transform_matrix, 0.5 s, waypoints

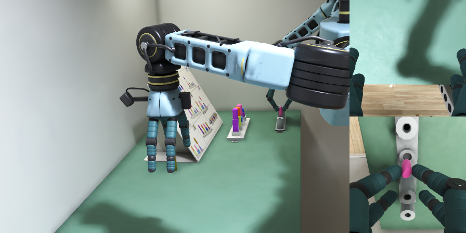R 251 -547 73, 0 0 -100, 100 0 0, 10, tips 18 -14 131, 19 12 132, -19 22 131, -19 -22 131. L 424 393 249, 0 0 -100, 0 -100 0, 112, tips 19 66 131, 19 -66 131, -19 -66 131, -19 66 131. Base. Camera 170 1223 582, 27 -92 -29, -96 -25 -8
right matrix: -0.002 1.000 0.003 0.251 1.000 0.002 -0.002 -0.547 -0.002 0.003 -1.000 0.073; gripper: 0.010; thumb: 0.018 -0.014 0.131; index: 0.019 0.012 0.132; middle: -0.019 0.022 0.131; ring: -0.019 -0.022 0.131
left matrix: 1.000 0.000 -0.002 0.424 0.000 -1.000 0.000 0.393 -0.002 0.000 -1.000 0.249; gripper: 0.112; thumb: 0.019 0.066 0.131; index: 0.019 -0.066 0.131; middle: -0.019 -0.066 0.131; ring: -0.019 0.066 0.131
base: 0.000 0.000 0.000

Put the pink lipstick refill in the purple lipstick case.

right matrix: -0.002 1.000 0.002 0.326 1.000 0.002 -0.001 -0.567 -0.001 0.002 -1.000 0.114; gripper: 0.007; thumb: 0.019 -0.013 0.131; index: 0.019 0.010 0.131; middle: -0.019 0.013 0.131; ring: -0.019 -0.013 0.131
left matrix: 1.000 0.000 -0.002 0.425 0.000 -1.000 -0.002 0.394 -0.002 0.002 -1.000 0.249
